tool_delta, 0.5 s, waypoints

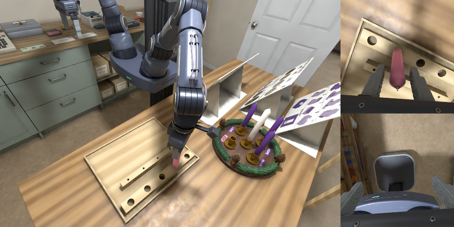R -417 307 817, 0 100 0, -72 0 70, 110. L 71 506 340, -1 100 0, -44 0 -90, 40. Base. Camera 643, 6 69 72, 100 -9 0

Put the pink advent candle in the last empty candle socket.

R500500500500500500500 L500501505500500500460 B500500500
